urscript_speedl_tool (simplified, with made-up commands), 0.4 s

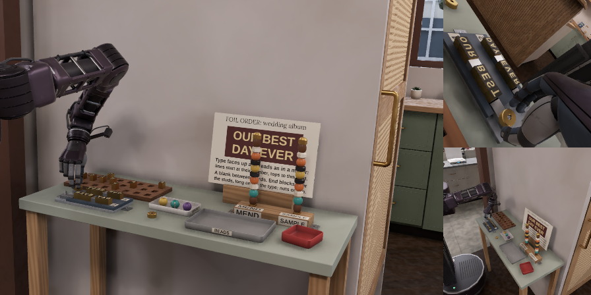R -384 423 1391, -1 100 0, -2 0 -100, 28, tips 12 19 104, 20 59 105, 6 59 105, -8 34 55, -18 33 50. Base. Camera 462, 1 21 98, 100 -5 0

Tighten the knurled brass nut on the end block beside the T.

speedl(in_tool([0.000, 0.000, 0.013, 0.01, 0.00, -0.02]), a=5)
rq_move(165)
set_thumb([0.000, 0.000, 0.000])
set_index([0.000, 0.000, 0.000])
set_middle([0.000, 0.000, 0.000])
set_ring([0.000, 0.000, 0.000])
set_little([0.000, 0.000, 0.000])
set_base([0.000, 0.000, 0.000])
